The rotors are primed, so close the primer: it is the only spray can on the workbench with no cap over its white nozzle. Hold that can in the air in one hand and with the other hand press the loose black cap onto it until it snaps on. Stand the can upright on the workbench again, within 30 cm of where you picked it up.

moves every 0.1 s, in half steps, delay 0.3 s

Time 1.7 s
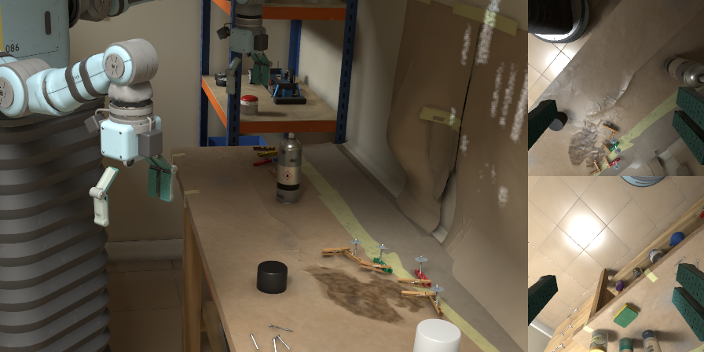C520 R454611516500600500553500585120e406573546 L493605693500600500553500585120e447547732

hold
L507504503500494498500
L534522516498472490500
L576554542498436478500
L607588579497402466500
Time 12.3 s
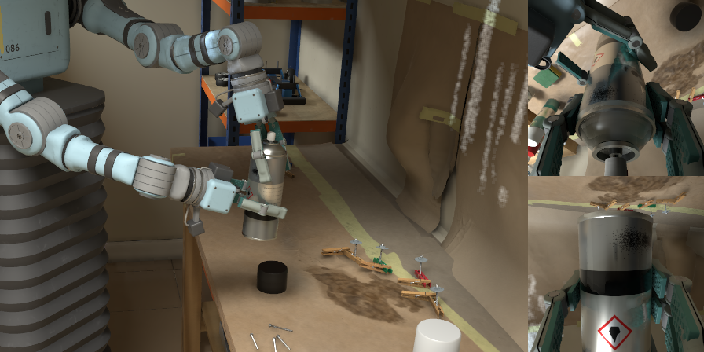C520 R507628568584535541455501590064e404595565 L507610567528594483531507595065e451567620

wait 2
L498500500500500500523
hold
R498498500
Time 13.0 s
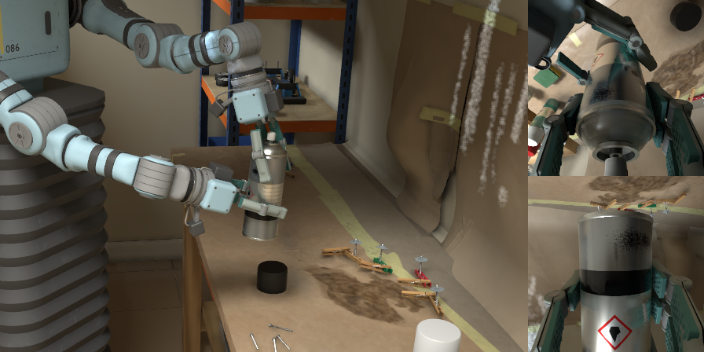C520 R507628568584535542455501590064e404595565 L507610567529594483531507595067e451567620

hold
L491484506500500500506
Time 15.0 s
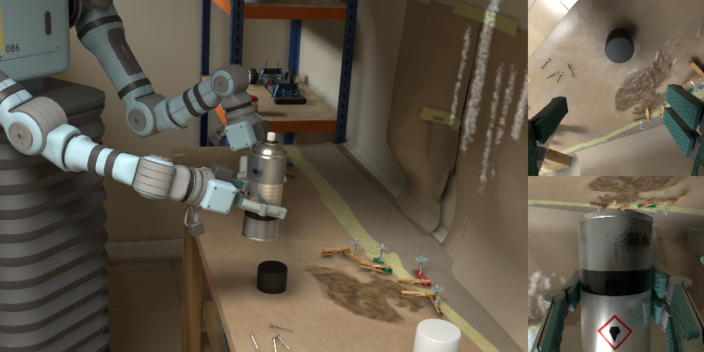C520 R507628568584535542455501590064e404595565 L506639612535592479545503589104e441613651

L494582479
L495568483499502496500
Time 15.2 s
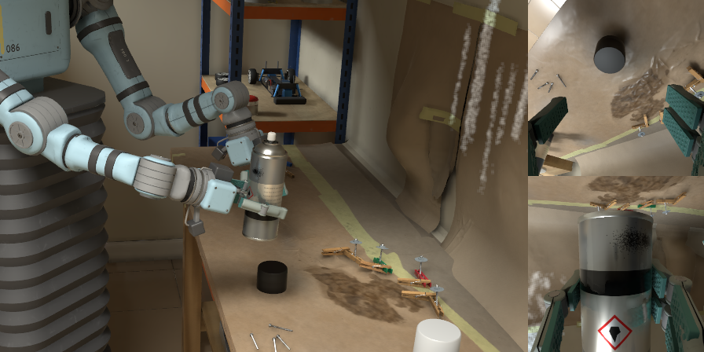C520 R507628568584535541455501590064e404595565 L507649616536591479548502588104e439616657

L494554491
L495532497
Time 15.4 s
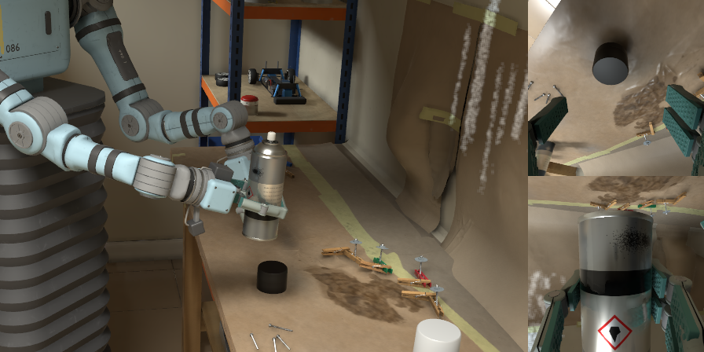C520 R507628568584535541456501590064e404595565 L507659614537590478550501586104e436617658

L498514498
hold
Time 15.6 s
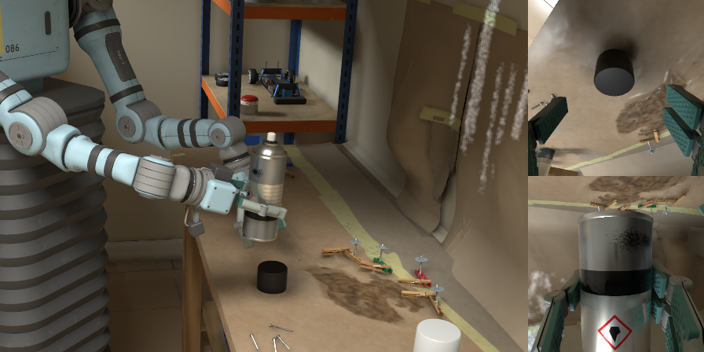C520 R507628568584535541456501590064e404595565 L506666612537590478551500586104e434618657

hold
hold
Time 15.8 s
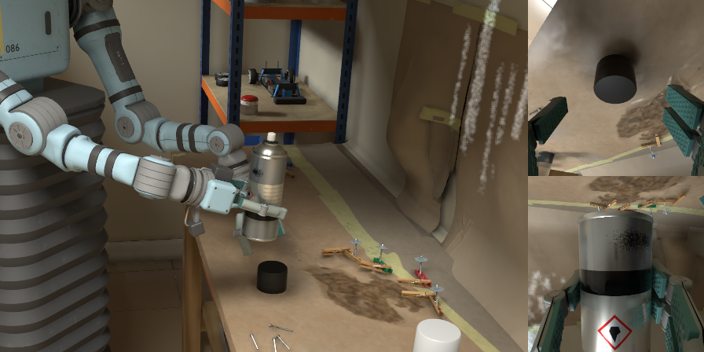C520 R507628568584535542455501590064e404595565 L506669612537590478551500586104e433619657

hold
hold
L498498500
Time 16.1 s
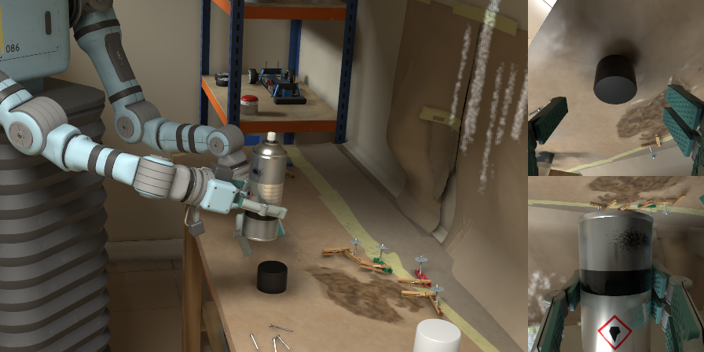C520 R507628568584535542455501590064e404595565 L506669612537590478551500586104e433619657

hold
L498498500
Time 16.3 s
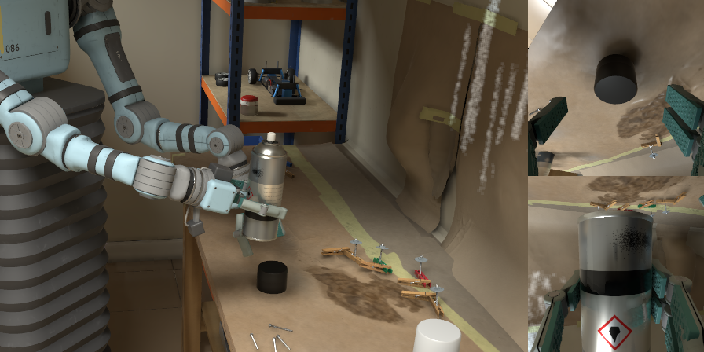C520 R507628568584535542455501590064e404595565 L506669612538590478551500586104e433619657

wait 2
L511526492500500500490
L524554485500500500481
L529566482
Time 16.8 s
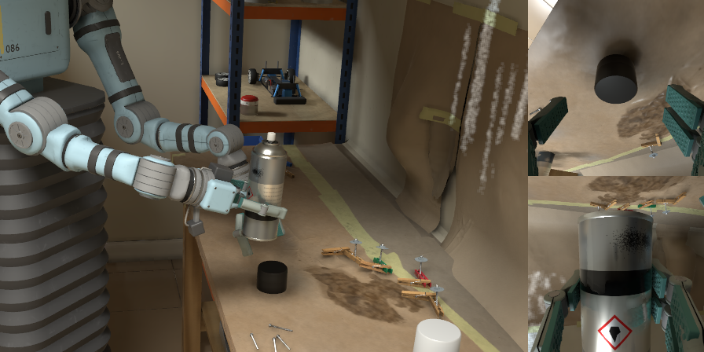C520 R507628568584535542455501590064e404595565 L506669612538590478551500586104e433619657

L527560484
L520546488
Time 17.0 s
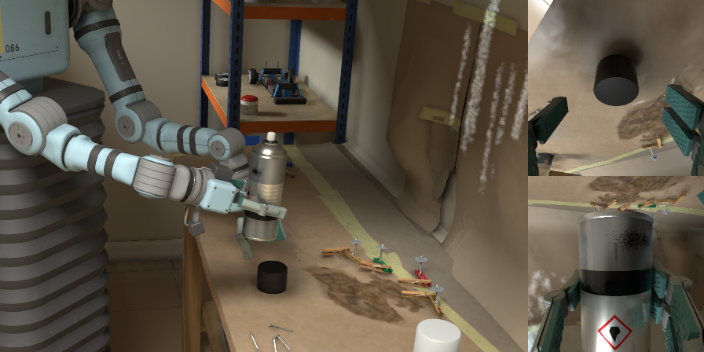C520 R507628568584535541456501590064e404595565 L508672611537590478551500586099e434618656

L511528492500500498472
L504514497
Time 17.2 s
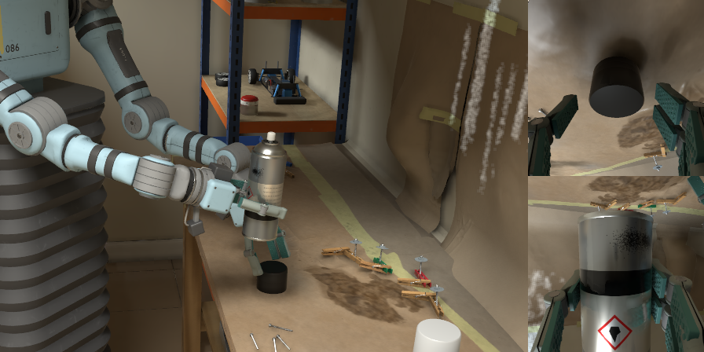C520 R507628568584535541456501590064e404595565 L511680609537590478551500586085e438615653

hold
hold
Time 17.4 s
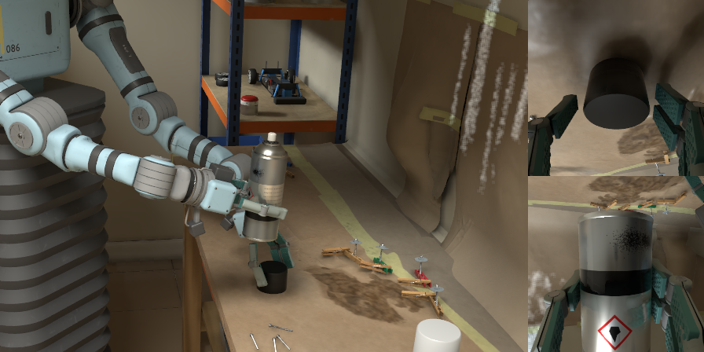C520 R508628568584535541456501590064e404595565 L513684608537590478551500586083e443611650

hold
hold
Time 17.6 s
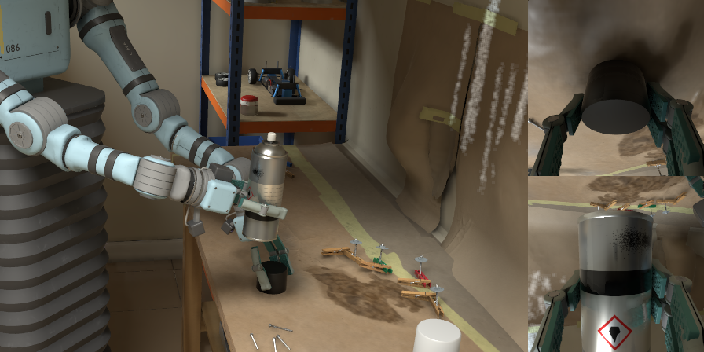C520 R507628568584535542455501590064e404595565 L513685607538590478551500586064e444609649

hold
L501476494
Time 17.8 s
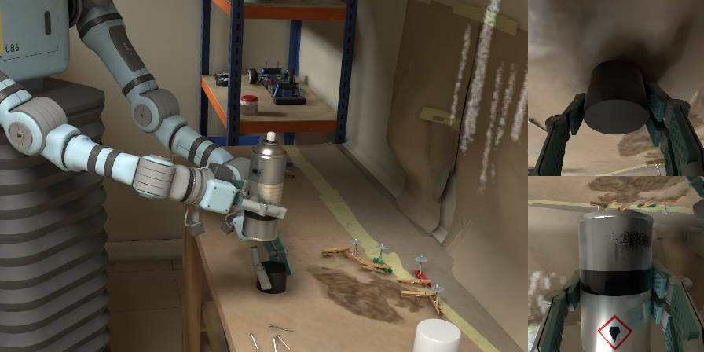C520 R507628568584535542455501590064e404595565 L513685607538590477551500586062e444609649

L504452487
L508428480
L513416475
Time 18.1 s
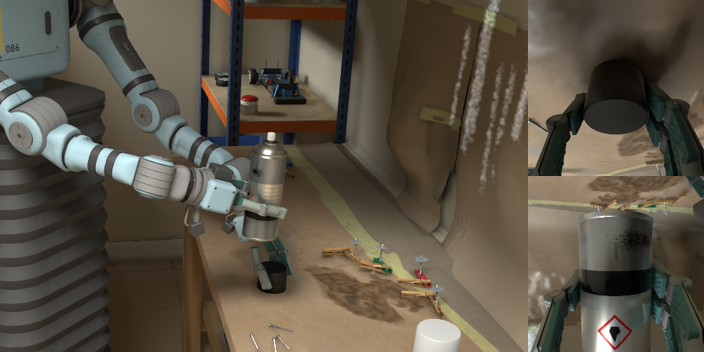C520 R507628568584535542455501590064e404595565 L513685607538590478551500586061e444609649

L522408467498500500500
L531404461498500502500
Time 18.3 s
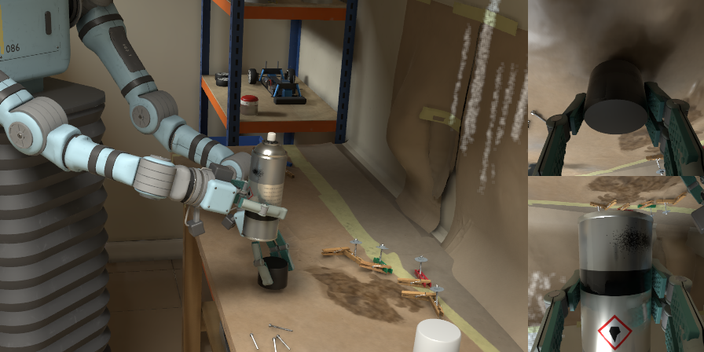C520 R507628568584535542455501589064e404595565 L514682607538590478551500586061e443610649

L538404456496500503500
L540406455
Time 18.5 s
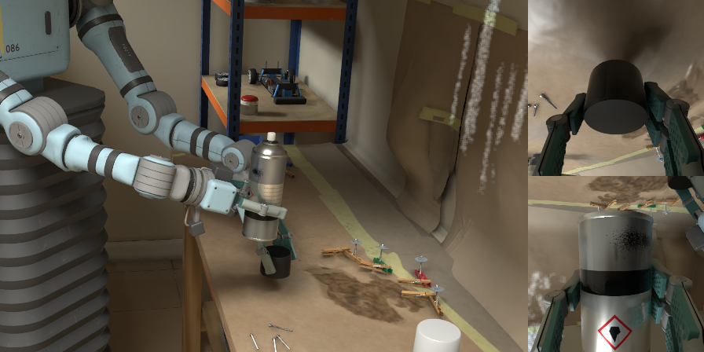C520 R507628568584535542455501590064e404595565 L515672604538590478551500586061e443610649

L536406456498500500500
L533400459498500500500
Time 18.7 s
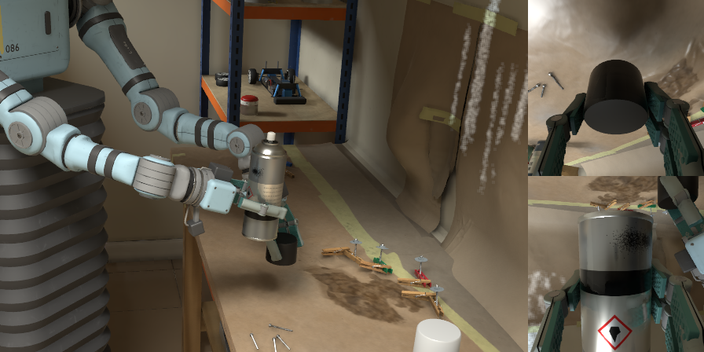C520 R507628568584535542455501590064e404595565 L518662600538590477551501586061e446606646

L526400464496500501500
L520398467
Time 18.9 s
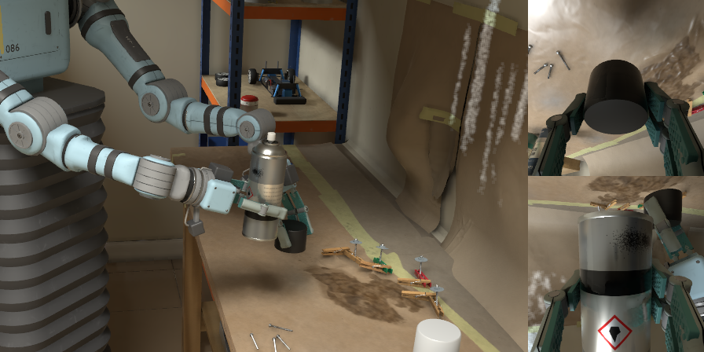C520 R507628568584535541456501590064e404595565 L522653595537590476551502586061e451600642

L512394469498500500500
L505394473
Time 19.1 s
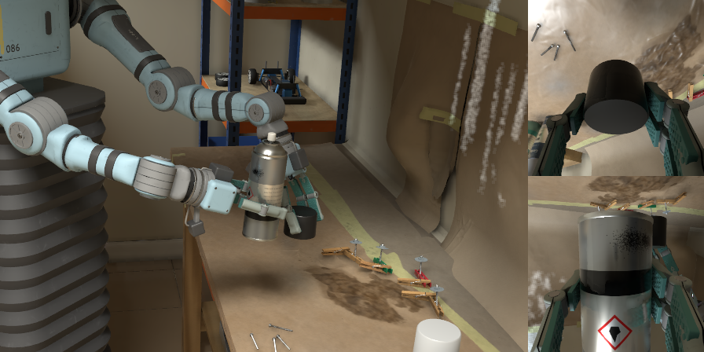C520 R507628568584535541456501590064e404595565 L525645592537590476551503586061e455592638

L498392478498500502500
L490392482
